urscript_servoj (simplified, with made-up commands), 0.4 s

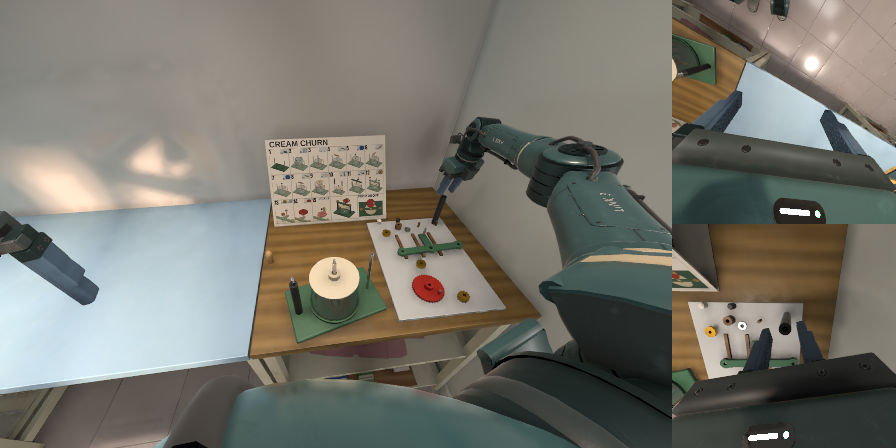R joints 88 57 -100 31 -76 73 -23, 533 -635 1007, 21 -1 -98, -8 -100 0, 35. L joints 114 57 -84 122 -65 104 -111, 338 214 1201, 0 0 -100, 0 100 0, 110. Torso joints 475. Base. Camera 106 -35 1411, 69 -31 -66, -42 -91 0
right: servoj([1.5423, 1.0013, -1.7385, 0.5384, -1.3285, 1.2695, -0.4086])
right: rq_move(174)
left: servoj([1.9863, 0.9928, -1.4669, 2.1347, -1.1264, 1.8191, -1.9296])
left: rq_move(0)
set_torso([0.475])
set_base([0.000, 0.000, 0.0000])

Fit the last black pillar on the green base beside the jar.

right: servoj([1.4611, 0.9740, -1.7201, 0.4889, -1.2950, 1.2170, -0.4405])
set_base([0.000, 0.000, 0.0001])
